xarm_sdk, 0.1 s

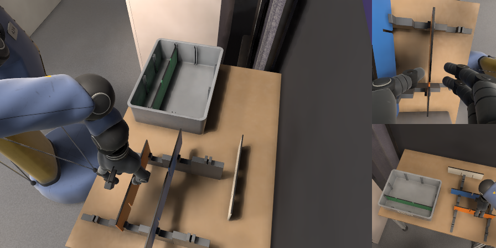R 325 -707 186, -7 5 -100, -76 64 9, 36, tips 0 -30 177, 15 29 178, -15 29 178. Base. Camera 363 -1062 928, 23 50 -83, 89 -45 -2
arm.set_servo_cartesian([325.0, -707.0, 186.5, 175.1, 0.0, -129.9])
arm.set_gripper_position(200)
arm.move_thumb(0.0, -29.7, 176.5)
arm.move_index(15.2, 28.5, 177.8)
arm.move_middle(-15.2, 28.5, 177.8)
base.move(0.0, 0.0, 0.0)

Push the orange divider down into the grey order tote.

arm.set_servo_cartesian([325.8, -708.0, 181.1, 175.7, -0.2, -129.9])
arm.set_gripper_position(189)
arm.move_thumb(0.0, -27.7, 176.5)
arm.move_index(15.2, 28.2, 177.4)
arm.move_middle(-15.2, 28.0, 177.8)
base.move(-0.1, -0.1, 0.0)
